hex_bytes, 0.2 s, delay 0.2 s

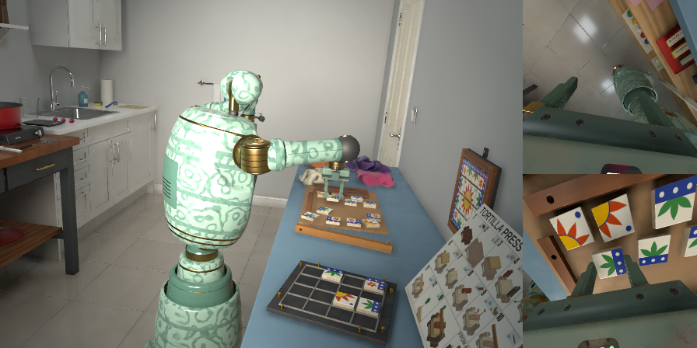R 339 533 1676, 0 100 0, 98 0 -18, 49. L -45 403 1936, 0 100 0, 44 0 -90, 110. Base. Camera 569, 2 26 96, 100 -7 0

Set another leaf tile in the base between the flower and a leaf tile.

66383B7767F9804837A51800800800800800800000800800800
